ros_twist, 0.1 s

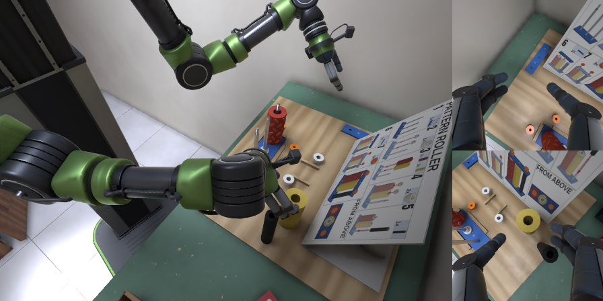R 539 261 181, 26 46 -85, 87 -49 0, 72, tips 0 -45 146, 12 44 147, -12 44 147. L 410 659 211, 44 37 -82, 64 -77 0, 63, tips 0 41 145, 12 -40 146, -12 -40 146. Base. Camera 678 -9 687, -48 40 -78, 67 74 -4

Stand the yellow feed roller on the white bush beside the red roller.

right_twist: {linear: {x: 0.022, y: 0.047, z: -0.090}, angular: {x: 0.00, y: 0.00, z: 0.00}}
right_gripper: {position: 0.071}
right_thumb: {thumb_x: 0.000, thumb_y: 0.000, thumb_z: 0.000}
right_index: {index_x: 0.000, index_y: 0.000, index_z: 0.000}
right_middle: {middle_x: 0.000, middle_y: 0.000, middle_z: 0.000}
left_twist: {linear: {x: 0.000, y: 0.000, z: 0.000}, angular: {x: 0.00, y: 0.00, z: 0.00}}
left_gripper: {position: 0.063}
left_thumb: {thumb_x: 0.000, thumb_y: 0.000, thumb_z: 0.000}
left_index: {index_x: 0.000, index_y: 0.000, index_z: 0.000}
left_middle: {middle_x: 0.000, middle_y: 0.000, middle_z: 0.000}
cmd_vel: {linear: {x: 0.000, y: 0.000}, angular: {z: 0.00}}
